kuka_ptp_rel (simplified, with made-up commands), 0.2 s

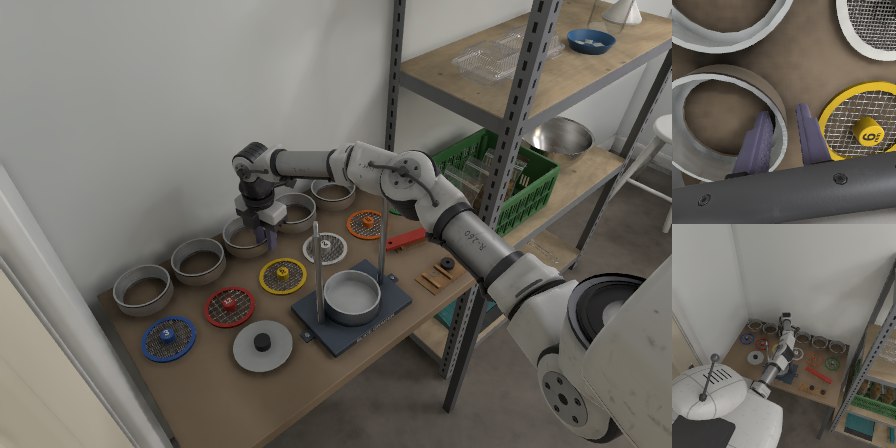R joints 14 98 -124 44 -59 73 -85, 927 50 32, -1 0 -100, -95 -32 1, 24. Torso joints 676. Base. Camera 208 394 809, 58 -44 -68, -62 -79 -2

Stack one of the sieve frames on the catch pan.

GRIP(0.2)
